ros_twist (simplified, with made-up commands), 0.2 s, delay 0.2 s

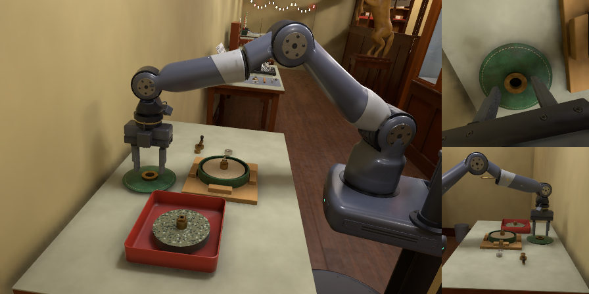R 638 245 39, 0 0 -100, -98 -20 0, 56. Base. Camera 277 889 440, 24 -88 -41, -95 -29 8

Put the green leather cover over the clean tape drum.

twist: {linear: {x: -0.003, y: -0.001, z: -0.011}, angular: {x: 0.00, y: 0.00, z: 0.00}}
gripper: {position: 0.056}
cmd_vel: {linear: {x: 0.000, y: 0.000}, angular: {z: 0.00}}
